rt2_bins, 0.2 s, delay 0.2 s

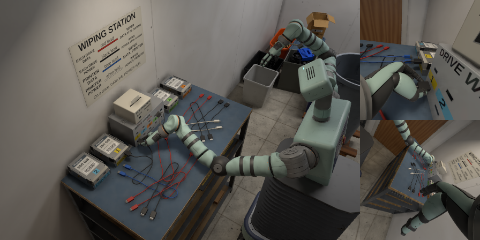R 419 -309 234, 16 -8 -98, 42 91 0, 81, tips 13 -10 103, 18 89 104, 3 90 105. L 770 383 40, 80 7 -59, 16 -98 11, 7, tips 8 -26 103, 13 -53 105, 6 -38 53. Base. Camera 100 1050 1132, 39 -58 -71, -84 -55 0

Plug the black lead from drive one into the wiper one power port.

0 128 128 128 128 128 128 0 128 128 128 128 128 128 128 128 128 126 128 128 132 129 122 255 128 128 128 128 128 128 128 128 128 128 128 128
